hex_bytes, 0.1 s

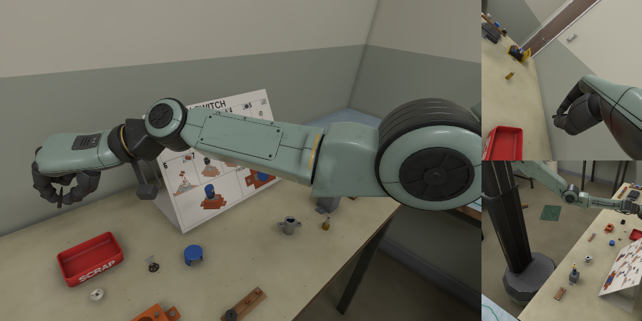R -309 330 377, -48 86 16, -87 -43 -24, 0, tips 20 44 148, 22 66 150, 8 52 84, -13 50 75. Base. Camera 508, 4 52 85, 100 -7 0

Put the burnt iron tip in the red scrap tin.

81B7D1860800800800FFF800800800800800800800800800800800800800800800
